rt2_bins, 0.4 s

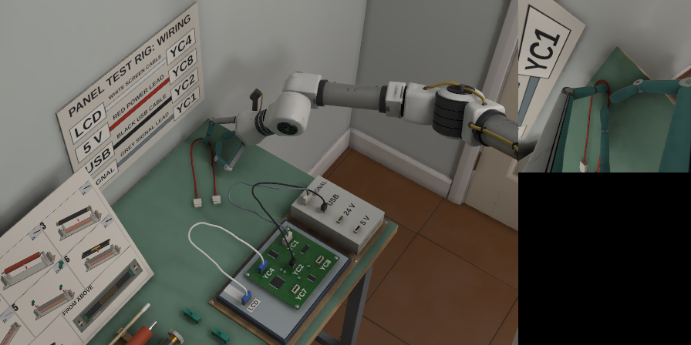R 862 -299 8, 75 4 -66, -66 -4 -75, 9, tips 0 0 200, 14 8 146, -13 8 146. Base. Camera 172 761 1437, 29 -56 -78, -89 -46 0

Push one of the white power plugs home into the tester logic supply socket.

0 110 120 128 129 136 137 239 128 128 128 128 128 128 128 128 128 128 128 128
